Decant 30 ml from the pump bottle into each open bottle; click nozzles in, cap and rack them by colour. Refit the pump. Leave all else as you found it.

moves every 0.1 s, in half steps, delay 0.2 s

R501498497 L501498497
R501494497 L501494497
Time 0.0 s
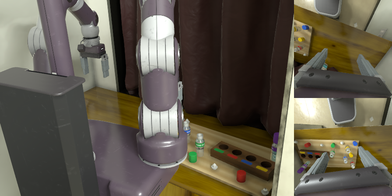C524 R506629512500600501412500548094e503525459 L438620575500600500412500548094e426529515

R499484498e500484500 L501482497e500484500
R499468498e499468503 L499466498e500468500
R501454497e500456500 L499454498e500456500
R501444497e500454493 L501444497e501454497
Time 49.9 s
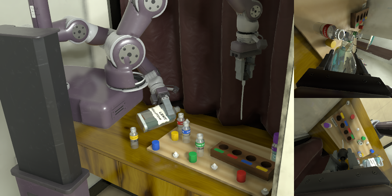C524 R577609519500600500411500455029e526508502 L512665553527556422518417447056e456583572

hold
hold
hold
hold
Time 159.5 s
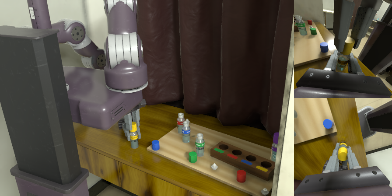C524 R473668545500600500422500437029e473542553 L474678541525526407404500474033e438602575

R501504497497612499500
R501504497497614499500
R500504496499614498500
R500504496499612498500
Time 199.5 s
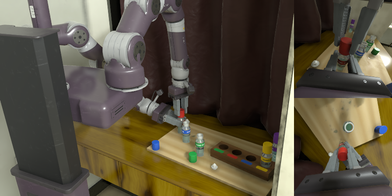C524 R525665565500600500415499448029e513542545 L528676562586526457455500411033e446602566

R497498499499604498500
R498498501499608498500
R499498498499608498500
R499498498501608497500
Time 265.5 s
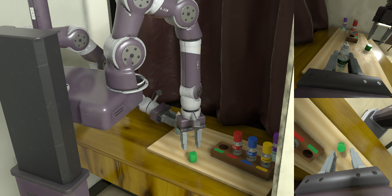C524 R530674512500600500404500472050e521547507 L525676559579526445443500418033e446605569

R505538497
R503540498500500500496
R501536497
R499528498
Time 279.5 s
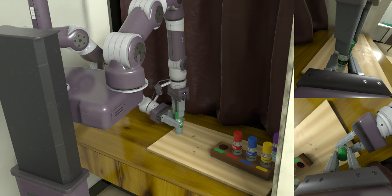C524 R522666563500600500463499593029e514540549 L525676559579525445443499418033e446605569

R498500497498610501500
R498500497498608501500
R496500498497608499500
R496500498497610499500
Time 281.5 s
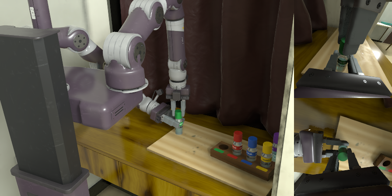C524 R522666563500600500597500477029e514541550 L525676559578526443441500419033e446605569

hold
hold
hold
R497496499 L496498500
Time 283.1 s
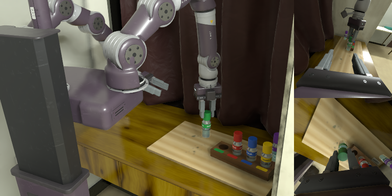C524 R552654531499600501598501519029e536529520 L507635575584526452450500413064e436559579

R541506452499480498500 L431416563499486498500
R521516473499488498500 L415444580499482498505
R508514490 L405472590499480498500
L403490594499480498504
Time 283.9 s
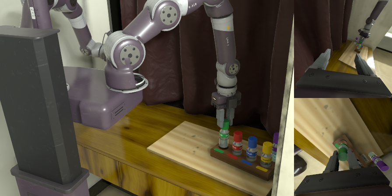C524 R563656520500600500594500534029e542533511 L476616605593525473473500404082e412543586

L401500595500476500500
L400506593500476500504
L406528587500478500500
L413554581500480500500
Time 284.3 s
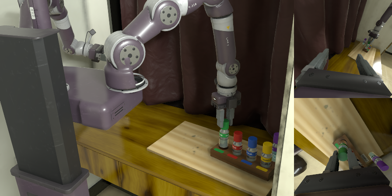C524 R562656520500600500594500534029e542533511 L456616625596524489488500401091e398546591

R499498498 L432584565500484500500
L449606547500486500503
L463612532500490500500
L472604524501492502500
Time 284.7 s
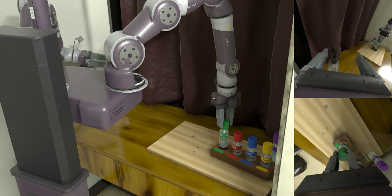C524 R562656520500600500594500534029e543533511 L439632641597524501501499400094e385564598

L480580514501494502500
L486554508
L493528504501496502500
hold
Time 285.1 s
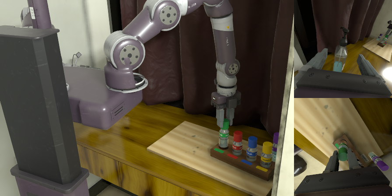C524 R562656520500600500594500534029e542533511 L434650645597524504505500400094e383582599

hold
hold
hold
hold
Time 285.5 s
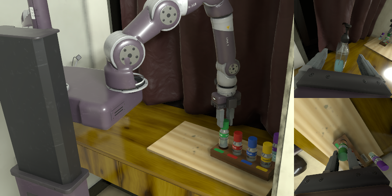C524 R562656520500600500594500534029e542533511 L434651645597524506506500400094e383583599

R501498497
L498498497
hold
hold
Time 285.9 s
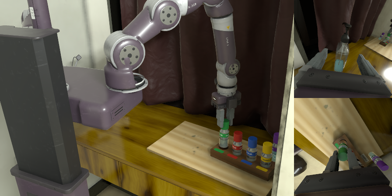C524 R563656519500600500594500534029e543533511 L434651645597524506506500400094e383583599

hold
R499504498
R499508498
R499512498
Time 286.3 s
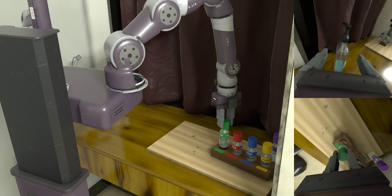C524 R563656519500600500594500534029e543533511 L434651645597524506506500400094e383583599

R499512498
R499512498
R497512499
R497508499
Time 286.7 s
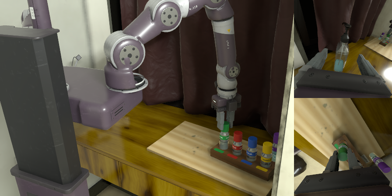C524 R563659519500600500594500534029e544535511 L434651645597524506506500400094e383583599

hold
hold
R499506498 L509504499501500495500
R499512498 L522508501501500490500
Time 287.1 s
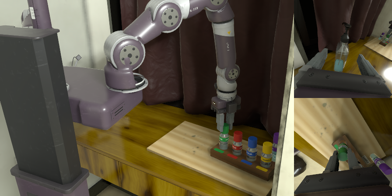C524 R563661520500600500594500534029e544537512 L434651645597524506506500400094e383583599

R499516498 L534516503501500486500
R497516499500500500519 L544520504501500486489
L552524501501500490500
R499498498 L555522502501498495491
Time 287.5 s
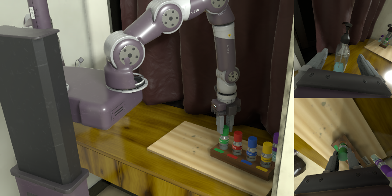C524 R563664519500600500594500534029e545539512 L439654645598517505505500400094e385589599

R499482498 L555522502
R499464498 L552520501500498500494
R496446500500496500500 L543512502
R490440506500488500500 L532504502
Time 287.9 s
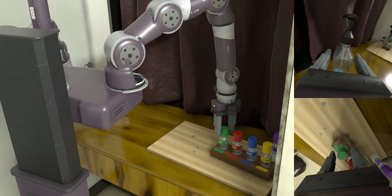C524 R562661520500600500594500534048e544537512 L453659646599513505506500400068e393600598

R474452518500468500500 L516500500
R459468532501444502500 L504498500500500500481
R445478545501424502500
R436480553500410500500
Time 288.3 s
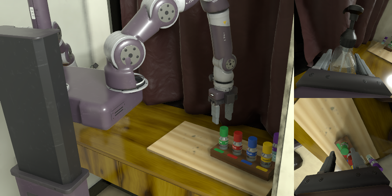C524 R558651523500600500584500554048e538528514 L457660646599514506506500400057e396601598

R430478559500402500500
R427478561501398502503 L499496498
R426478559501398502500 L501482495500500500490
R427478561501398502500 L502468485
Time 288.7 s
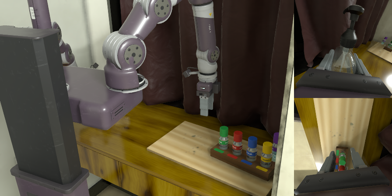C524 R543647536500600500530500595051e528523524 L457660646599514506506500400056e396601598

R427478561501396502500 L510474452
R426480559501396502500 L521486415
R427478558501398502500 L529496389
R429476560499398503500e464492517 L532502378e528462481
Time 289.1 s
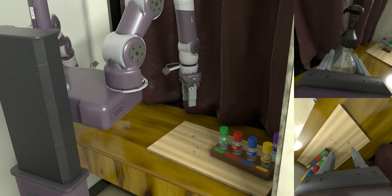C524 R530643547500600499466501594051e518519531 L459656640599514507507500400056e397593598

R430476561499398503500 L531506381
R428478562501398502500 L529506394
R426476563501398502500e466498513 L521504419e520498460
R428474562501398502503 L514502445e509504457
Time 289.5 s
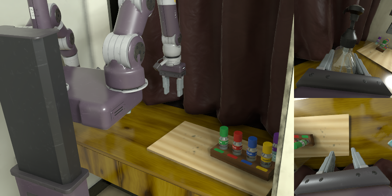C524 R515638560501600499411501546051e505516537 L465657616599514507507500400056e402584593

R428472562501396502500e468494512 L506500471e504504472
R428474562501398502500
R426476563501398502500
R426474563501398502500
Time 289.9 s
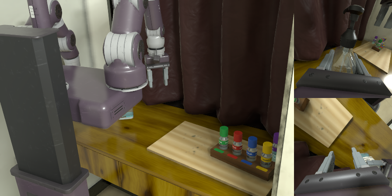C524 R500633573500600499404500473054e493514541 L467658607599514506506500400056e405583586

R428474562501398502500 L501498497
R428474562499396503500
R428474562499396503500
R429476560501400502500
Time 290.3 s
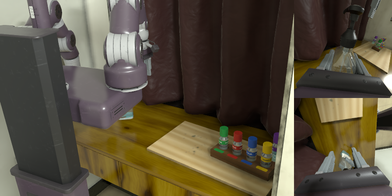C524 R484628586501600499447500415054e482515544 L467658607599514506506499400056e405584586

R432480557502404503500
R439486553501412502500
R450494544501426502500
R460500534501440502503
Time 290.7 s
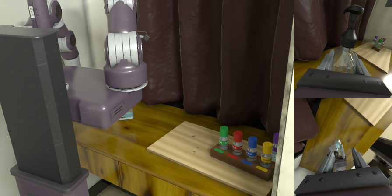C524 R469624599501600499517499401054e474518547 L467658607599514506506499400056e405584586

R472500524501458502500
R482500513501474502500
R491500505503488501500
hold
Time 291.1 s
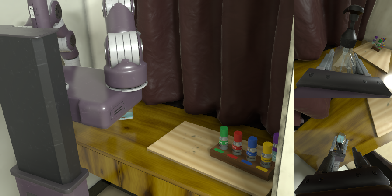C524 R461623606501600500555499416057e468524551 L467658607599514506506499400056e405584586

hold
R502498499500500500500
hold
hold
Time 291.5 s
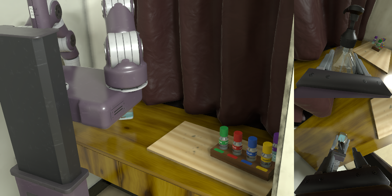C524 R461624606501600500556500417057e468524551 L467658607599514506506499400056e405584586

hold
hold
R501498495
R503498493 L502496496
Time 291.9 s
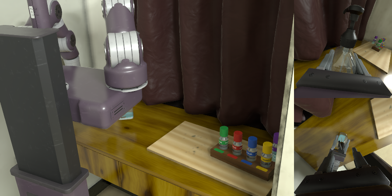C524 R461624607501600500556500417057e468524552 L467658607599513506506499400056e405584586

hold
hold
hold
R498506501500492500500
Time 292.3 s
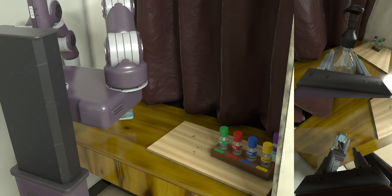C524 R461624606501600500556500417057e468524551 L467658607599514506506499400056e405584586

R495518503501486502500
R493538504501482502500
R493554504500484500497
R496566500500490500500
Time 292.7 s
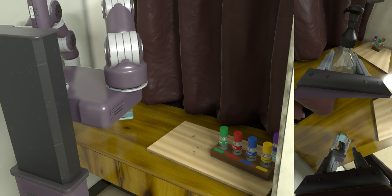C524 R460628607500600500563500422057e468527553 L467658607599514506506499400056e405584586

R499566498503496501495
R500554496 L501498497
R500538496
R501518497500502500500
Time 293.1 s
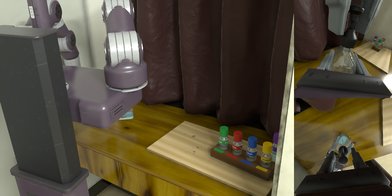C524 R459640608500600500567500426050e467534557 L467658607599514506506499400056e405584586

hold
hold
hold
R501498497500500500474
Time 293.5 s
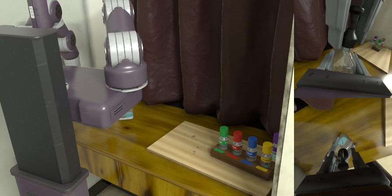C524 R459644608501600500566500425050e466538558 L467658607599513506506499400056e405584586

hold
hold
hold
R501498497502512499500
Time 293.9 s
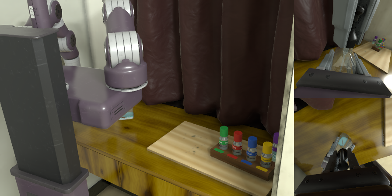C524 R459644608501600500566500425030e466538559 L467658607599513506506499400056e405584586

R501498497502538499493
R501498497500566500504
R501498497500588500500
R501498497502600499500
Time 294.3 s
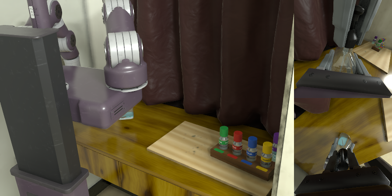C524 R459644608501600500545500411029e466538558 L467658607599513506506500400056e405584586

R501498497502604499500 L501498497501500502500
R501498497502604499500
R501498497499606498500
R501498497499606498500
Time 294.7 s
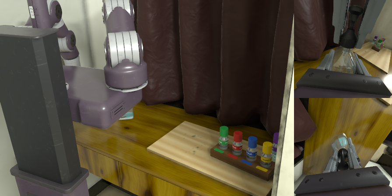C524 R459644608500600500473500404029e467538558 L467658607599513506506500400056e405584586

R501498497501604497500
R501498497501604497500
R501498497499606498500
R501498497499606498500
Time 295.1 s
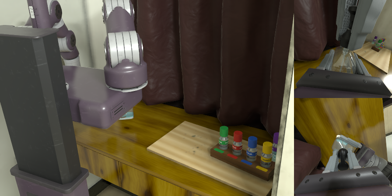C524 R459644608500600500419500442029e467538558 L467658607599513506506499400056e405584586

R502498496499606498500
R501498497501606497500
R501498497499604498500
R501498497499604498500
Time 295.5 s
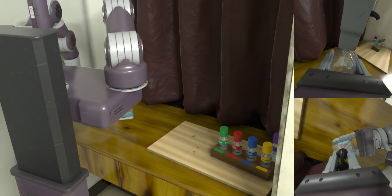C524 R459644608499600500401499515029e467538558 L467658607599513506506499400056e405584586

R501498497499606498500
R501498497499606498500
R501498497499606498500
R501498497499604498500
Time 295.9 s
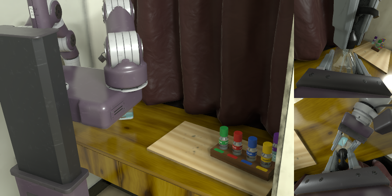C524 R459644608499600500439500580029e467538558 L467658607599513506506499400056e405584586

R501498497499606498500
R501498497500606500500
R501498497500606500500
R501498497500604500500
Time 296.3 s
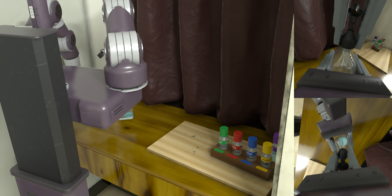C524 R459645608499600501521500598029e467538558 L467658607599514506506499400056e405583586

R501498497499604498500
R501498497500596500500
R501498497500580500500
R501498497500556500500
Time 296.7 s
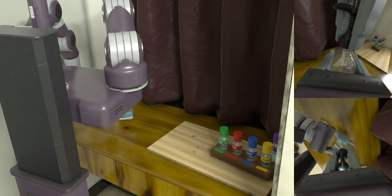C524 R459645608500600501577500564029e467538558 L467658607599514506506499400056e405583586

hold
R501498497500506500500
hold
hold
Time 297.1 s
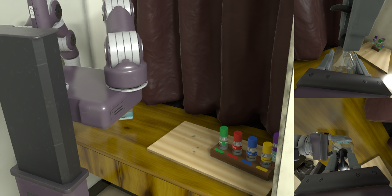C524 R459645608500600501593500536029e467538558 L467658607599514506506499400056e405583586

R501498497500500500540
R501498497500500500540
R500498496500500500537
hold
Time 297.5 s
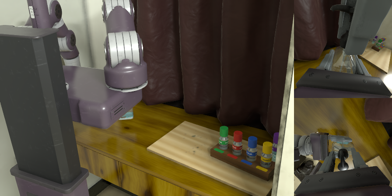C524 R459645608500600501593500536066e467538558 L467658607599514506506500400056e405583586

R501498497
hold
hold
hold
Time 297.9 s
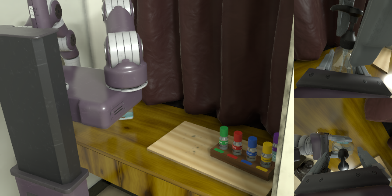C524 R459645608500600501593500536088e467538558 L467658607599514506506500400056e405583586

R501498497500486500500
R501498497500460500500
R501498497500432500500
R501498497499408503500
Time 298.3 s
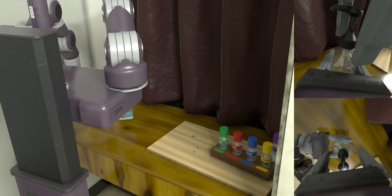C524 R459645608500600501588500548088e467538558 L467658607599514506506500400056e405583586

R501498497499396503500
R502498496500390500500
R501498497500390500500
R500498496498390501500
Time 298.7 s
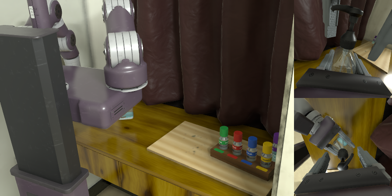C524 R459645608499600500544500590088e467539558 L467658607599514506506500400056e405583586

R500498496499390503500
R501498497501390502500
R502498496501390502500
R502498496500390500500
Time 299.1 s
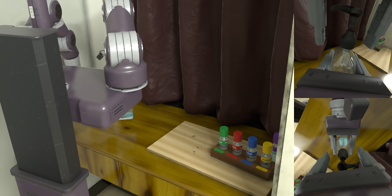C524 R459645608499600500456500590088e467539558 L467658607599514506506500400056e405583586

R501498497500390500500
R499498498500390500500
R501498497498390501500
R502498496498390501500
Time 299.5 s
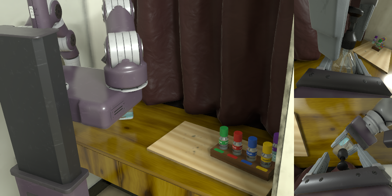C524 R459645608500600500405500531088e467539558 L467658607599514506506500400056e405583586

R501498497501390502500
R501498497501392502500
R501498497500392500500
R501498497500390500500
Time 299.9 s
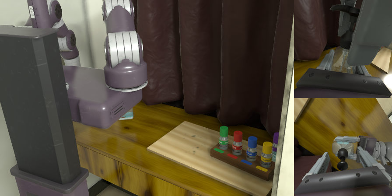C524 R459645608500600500407500462088e467539558 L467658607599514506506500400056e405583586

R501498497500390500500
R501498497500390500500
R501498497500390500500
R501498497501390502500
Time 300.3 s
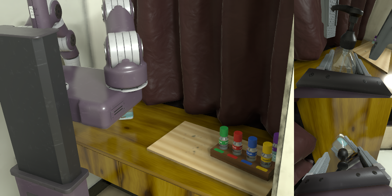C524 R459645608501600500463500407088e466539558 L467658607599514506506500400056e405583586

R501498497499390503500
R502498499498390501500
R502498499500390500500
R501498497501390502500
